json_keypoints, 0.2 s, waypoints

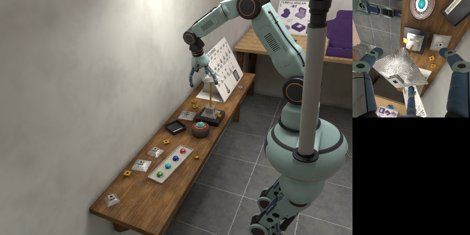R 465 -167 251, -17 -16 -97, 94 -33 -11, 130, tips 0 -73 147, 63 37 147, -63 36 147. Base. Camera -74 1186 961, 40 -74 -54, -90 -44 -5
{"arm": {"points": [486.2, -147.3, 368.0, 395.3, -141.9, 259.8, 535.6, -191.5, 243.1], "thumb": [0.0, -73.4, 147.0], "index": [62.9, 36.5, 146.8], "middle": [-62.7, 36.4, 146.9]}, "base": [0.0, 0.0, 0.000]}

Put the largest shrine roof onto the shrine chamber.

{"arm": {"points": [485.3, -146.8, 364.0, 399.5, -143.2, 255.2, 529.7, -189.2, 239.7], "thumb": [0.0, -68.4, 148.0], "index": [54.9, 31.5, 148.8], "middle": [-55.7, 32.4, 148.9]}}
